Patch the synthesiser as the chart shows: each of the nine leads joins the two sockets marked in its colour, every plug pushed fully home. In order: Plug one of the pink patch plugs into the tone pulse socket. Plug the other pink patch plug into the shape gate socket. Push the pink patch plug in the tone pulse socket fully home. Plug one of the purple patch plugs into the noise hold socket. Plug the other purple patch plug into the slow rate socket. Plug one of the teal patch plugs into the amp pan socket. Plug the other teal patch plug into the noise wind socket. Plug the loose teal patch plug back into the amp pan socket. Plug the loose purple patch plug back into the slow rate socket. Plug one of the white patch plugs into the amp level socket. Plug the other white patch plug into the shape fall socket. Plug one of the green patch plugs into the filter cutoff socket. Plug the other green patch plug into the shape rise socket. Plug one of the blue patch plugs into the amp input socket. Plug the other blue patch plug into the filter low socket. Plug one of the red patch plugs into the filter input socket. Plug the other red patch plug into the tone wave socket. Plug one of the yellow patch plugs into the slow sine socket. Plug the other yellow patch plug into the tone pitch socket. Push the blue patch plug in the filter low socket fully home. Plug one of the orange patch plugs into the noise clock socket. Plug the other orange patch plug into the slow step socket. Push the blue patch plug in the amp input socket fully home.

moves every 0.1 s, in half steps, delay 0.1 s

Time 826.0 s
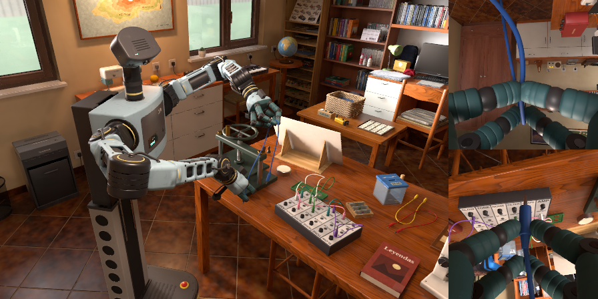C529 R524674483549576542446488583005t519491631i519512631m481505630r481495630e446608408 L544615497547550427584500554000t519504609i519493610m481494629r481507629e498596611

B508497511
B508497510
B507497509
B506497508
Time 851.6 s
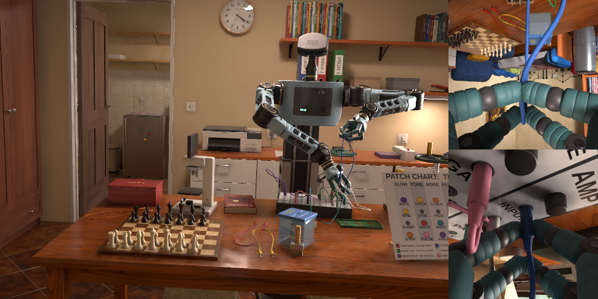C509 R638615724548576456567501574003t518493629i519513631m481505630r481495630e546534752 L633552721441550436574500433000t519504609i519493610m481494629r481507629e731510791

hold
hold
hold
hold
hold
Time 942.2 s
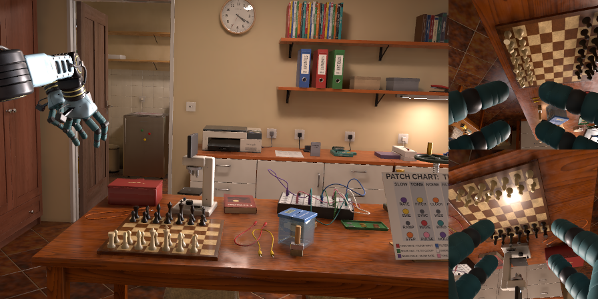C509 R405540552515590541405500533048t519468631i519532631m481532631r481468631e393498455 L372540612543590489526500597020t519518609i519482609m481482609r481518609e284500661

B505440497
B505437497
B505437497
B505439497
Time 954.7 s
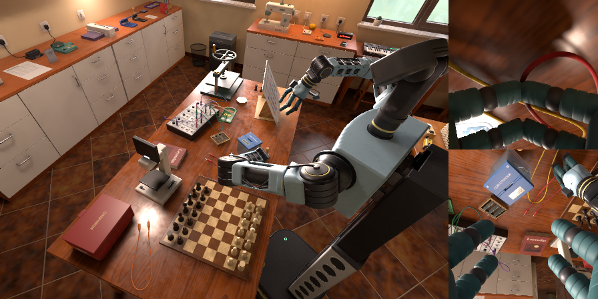C546 R581651466456590505489500401048t519468631i519532631m481532631r481468631e679609477 L546742439485594532410500457000t519504610i519493610m481495611r481505611e518650367

Lm500487507r500514507
Lm500485506r500515506
Lm500486506r500514506
Lm500491505r500509505
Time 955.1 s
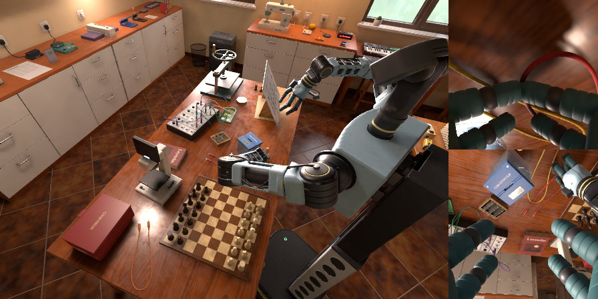C546 R581651466456590505489500401048t519468631i519532631m481532631r481468631e679609477 L546742439485594532410500457000t519504610i519493610m481483620r481517619e518650367

Lm500493504r500507504
Lm500494504r500506504
Lm500494503r500506503
Lm500494503r500506503
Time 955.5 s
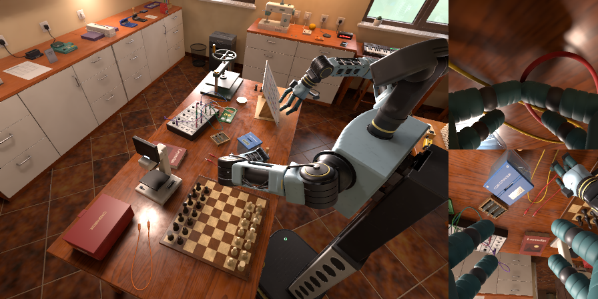C546 R581651466456590505489500401048t519468631i519532631m481532631r481468631e679609477 L546742439485594532410500457000t519504610i519493610m481474625r481525625e518650367

Lm500494503r500506503
Lm500494503r500505503
Lm500494503r500505503
Lm500494502r500505502
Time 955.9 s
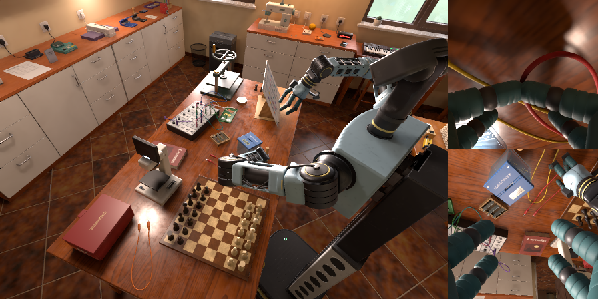C546 R581651466456590505489500401048t519468631i519532631m481532631r481468631e679609477 L546742439485594532410500457000t519504610i519493610m481468628r481532628e518650367

Lm500494502r500506502
L499500497491500496500r500506502
L499500497472500489500m500497501
L499500497458500481500
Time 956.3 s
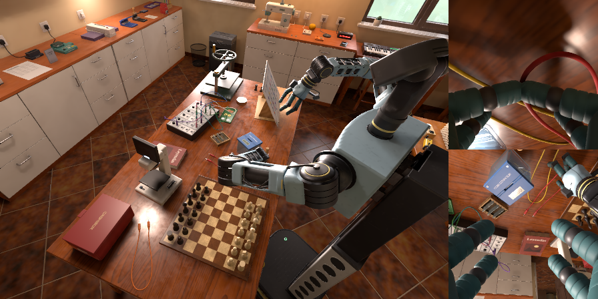C546 R581651466456590505489500401048t519468631i519532631m481532631r481468631e679609477 L546742439486595529410500457000t519504610i519493610m481461631r481539631e518650367

L503500499450500475500
L505500498455500477500
L505498498472500484500
hold
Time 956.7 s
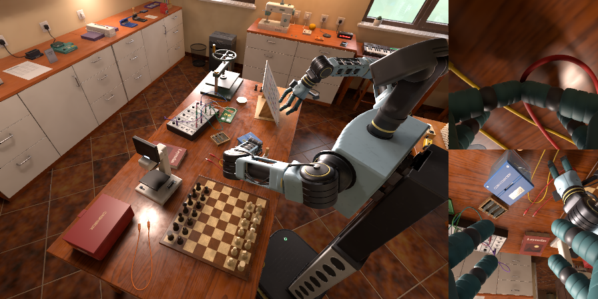C546 R581651466456590505489500401048t519468631i519532631m481532631r481468631e679609477 L546743438498600503410500457000t519504610i519493610m481460631r481540631e522649374

L500498496496500498500
hold
hold
Lm500508500r500492500
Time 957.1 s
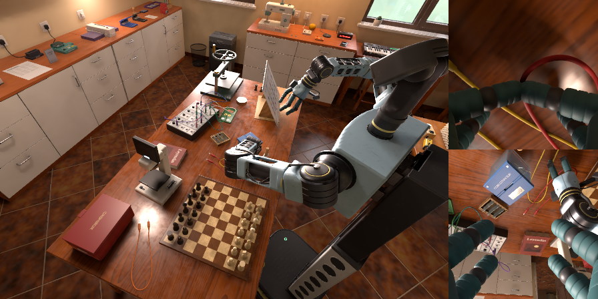C546 R581651466456590505489500401048t519468631i519532631m481532631r481468631e679609477 L546742438500600500410500457000t519504610i519493610m481460631r481540631e524649375

Lm500512501r500487500
L501498498m500513500r500486500
Lm500513500r500487500
Lm500513499r500488499
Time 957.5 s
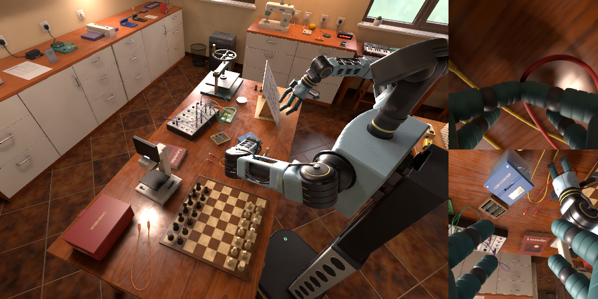C546 R581651466456590505489500401048t519468631i519532631m481532631r481468631e679609477 L546742438500600500410500457000t519504610i519493610m481472631r481528631e524649375

Lm500512499r500488499
Lm500512498r500488498
Lm500512498r500488498
Lm500512498r500488498
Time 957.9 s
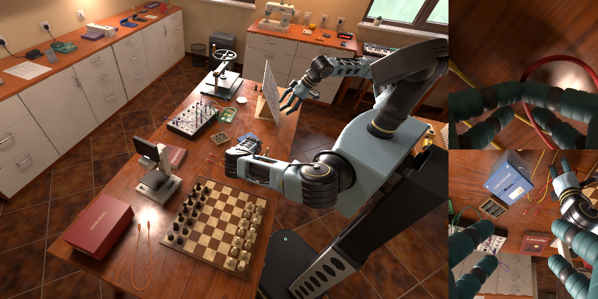C546 R581651466456590505489500401048t519468631i519532631m481532631r481468631e679609477 L546742438500600500410500457000t519504610i519493610m481486630r481515630e524649375

Lm500510498r500490498
hold
hold
hold
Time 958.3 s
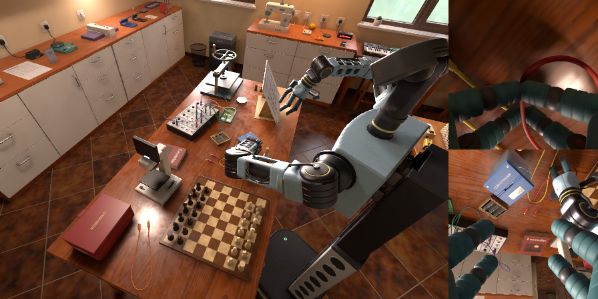C546 R581651466456590505489500401048t519468631i519532631m481532631r481468631e679609477 L546742438500600500410500457000t519504610i519493610m481494629r481507629e524649375

L492472503
L483442510
L471414518
L460400525
L450392532504500502500
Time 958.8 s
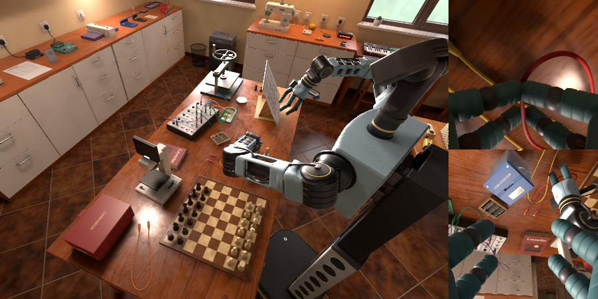C546 R581651466456590505489500401048t519468631i519532631m481532631r481468631e679609477 L544735440500600500410500457000t519504610i519493610m481494629r481507629e521646375

L444388536509500504500
L439388538517500507500
L437390539523500512500e472440484
L437390539531500515500
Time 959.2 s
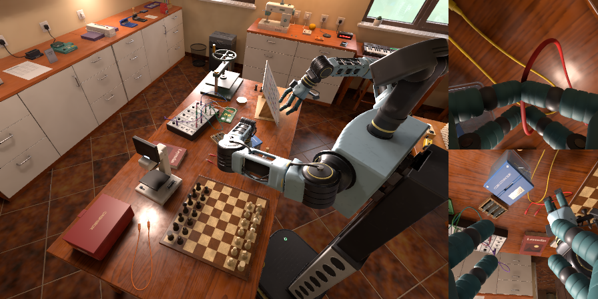C546 R581651466456590505489500401048t519468631i519532631m481532631r481468631e679609477 L535717446498600505410500457000t519504610i519493610m481494629r481507629e517637373

L439390538534500516500
L443388535536500517500
L445386534538500518500
L458382528537506515500
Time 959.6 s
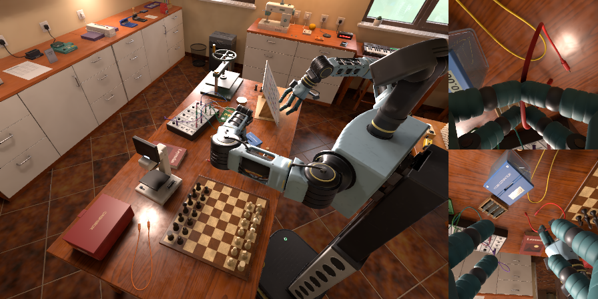C546 R581651466456590505489500401048t519468631i519532631m481532631r481468631e680609477 L524698453489597523410500457000t519504610i519493610m481494629r481507629e511627368

L473378524534512512500
L496374516530522506500
L513372510527528502500
L524370505524532499500e487460462
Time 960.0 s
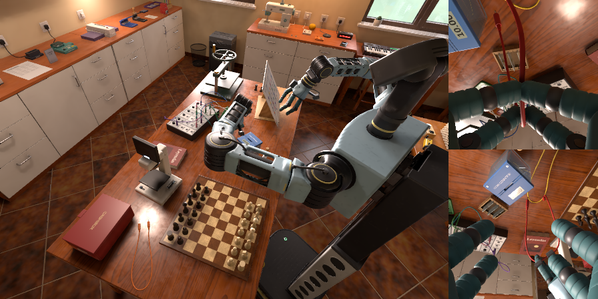C546 R580651466456590505489500401048t519468631i519532631m481532631r481468631e680609477 L519678458485589543407502463000t519504610i519493610m481494629r481507629e508621361

R499502497 L526368504524534499500
R489518491501506503500 L526368504522534498500
R474540485503514508500 L528370505524536499500
R456566476505522513500 L528372505524536499500
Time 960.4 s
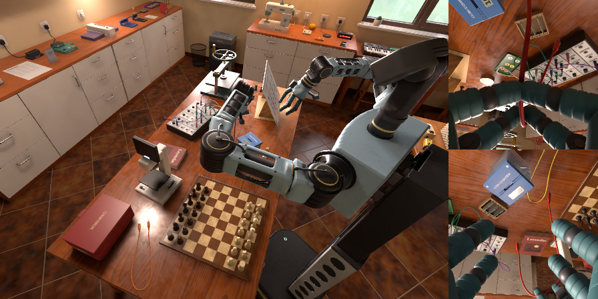C546 R580652466456590505489500401048t519468631i519532631m481532631r481468631e679609477 L523656460494582557402506482000t519504610i519493610m481494629r481507629e506614355

R442586468506528517500 L530374506526538500500
R433600462507532520500 L534386507529544499500
R430604459507534520500 L541398510536552497500
R430604459506534522500 L545408512540560497500
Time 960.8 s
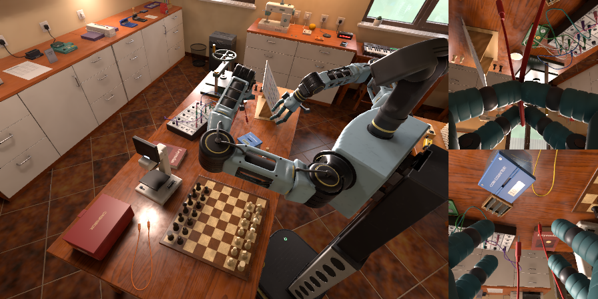C546 R571665462451586515474502403048t519468631i519532631m481532631r481468631e670613480 L529635462508573568400507505000t519504610i519493610m481494629r481507629e505611352

R432602459506534522500e392556501 L547416511542562498500e497520501
R441588465505530519500 L541430510538554498500e501524513
R456568471504524517500 L536446508531544498500e502526516
R473540480 L522468505520526498500e502520512
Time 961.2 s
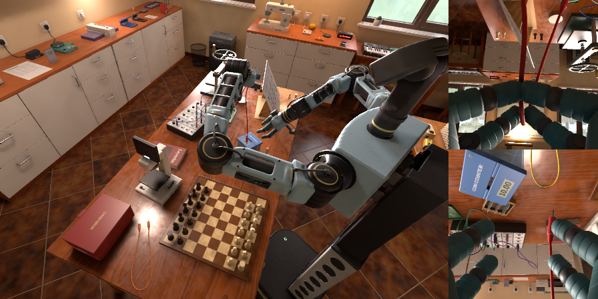C546 R559682456446580528456501410048t519468631i519532631m481532631r481468631e652621480 L536620464534557575408503539000t519504610i519493610m481494629r481507629e505614352

hold
L507494499504504500500
hold
R503500499502500501500
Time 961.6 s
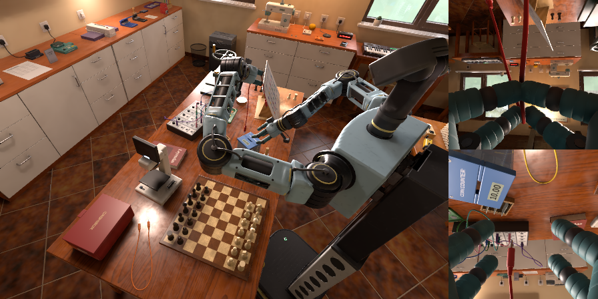C546 R556687454444577532450500413048t519468631i519532631m481532631r481468631e647625479 L539616465543550575413500550000t519504610i519493610m481494629r481507629e505616353

hold
hold
hold
hold
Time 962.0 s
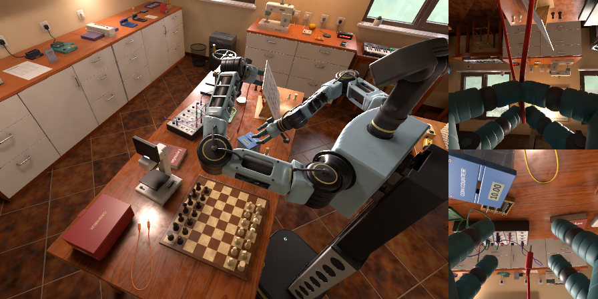C546 R556687454444576532450500413048t519468631i519532631m481532631r481468631e647626479 L539616465543550575413500550000t519504610i519493610m481494629r481507629e505616353

hold
L504500500
R503498499
hold
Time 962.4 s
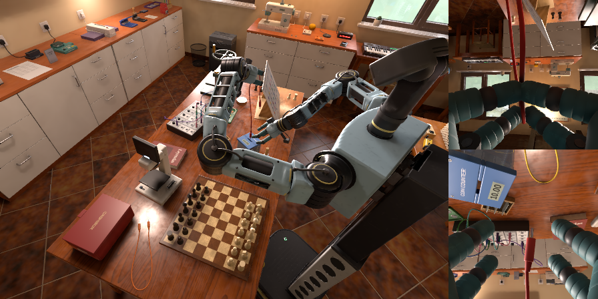C546 R556687454444576532450500413048t519468631i519532631m481532631r481468631e647626479 L539616465543550575413500550000t519504610i519493610m481494629r481507629e505616353

hold
L503498497
hold
hold
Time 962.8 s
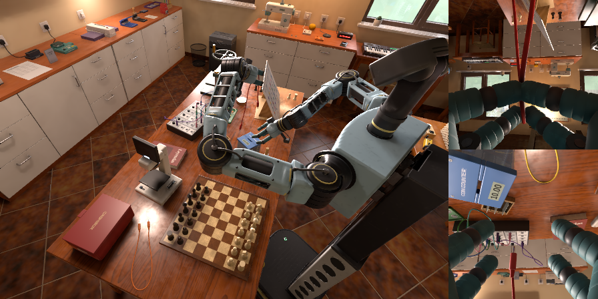C546 R556687454444576532450500413048t519468631i519532631m481532631r481468631e647625479 L540616465543550575413500550000t519504610i519493610m481494629r481507629e505616353

hold
hold
hold
hold
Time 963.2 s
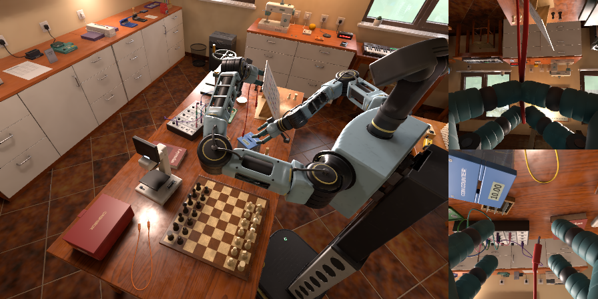C546 R556687454444576532450500413048t519468631i519532631m481532631r481468631e647625479 L540616465543550575413500550000t519504610i519493610m481494629r481507629e505616353

hold
hold
hold
hold
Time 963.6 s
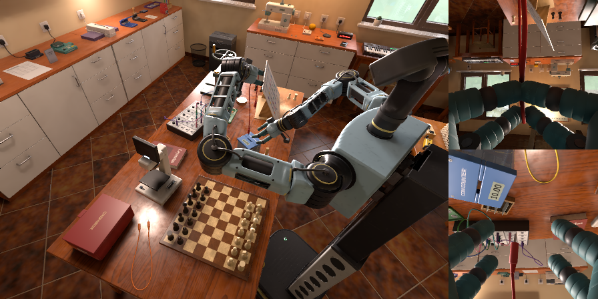C546 R556687454444576532450500413048t519468631i519532631m481532631r481468631e647625479 L540616465543550575413500550000t519504610i519493610m481494629r481507629e505616353

hold
hold
hold
hold
